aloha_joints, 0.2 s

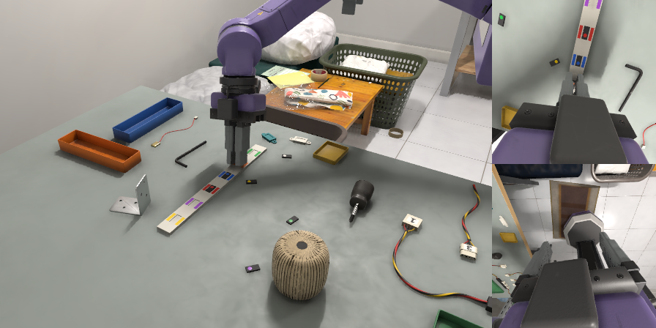R joints 140 3 63 88 116 91 -141, 420 61 223, 0 0 -100, 0 -100 0, 94. L joints 110 -14 -53 80 59 -63 57, 530 495 25, -11 34 -94, 98 -12 -16, 9. Torso joints 638. Camera 250 1107 468, 33 -76 -56, -92 -39 -1
[1.919, -0.252, -0.920, 1.396, 1.026, -1.101, 0.992, 0.09, 2.444, 0.047, 1.095, 1.535, 2.021, 1.592, -2.468, 1.00, 0.638]

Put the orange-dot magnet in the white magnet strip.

[1.922, -0.255, -0.916, 1.396, 1.028, -1.098, 0.989, 0.00, 2.444, 0.047, 1.095, 1.534, 2.021, 1.592, -2.468, 1.00, 0.638]
